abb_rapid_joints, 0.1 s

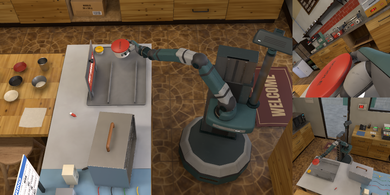R joints 108 34 83 -18 83, -152 -758 102, 32 -92 -21, -94 -33 0, 96, tips 14 -19 119, 21 107 123, 3 103 125. Torso joints 339. Base. Camera 1405 -92 1775, -57 -19 -80, -27 96 -3
MoveAbsJ [108.2,34.2,83.1,-17.6,82.7], vmax, fine, tool0;
g_MoveTo 96.0;
Set_thumb [13.8,-19.0,119.5];
Set_index [21.0,106.7,123.1];
Set_middle [3.2,103.0,125.3];
Set_torso [338.8];
Set_base [0.0,0.0,0.0];

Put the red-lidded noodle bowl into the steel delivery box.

MoveAbsJ [106.1,26.4,94.6,-21.3,82.7], vmax, fine, tool0;
g_MoveTo 93.5;
Set_thumb [14.8,-5.0,123.5];
Set_index [20.0,86.6,128.1];
Set_middle [4.2,84.0,126.3];
Set_base [-0.1,0.0,0.0];
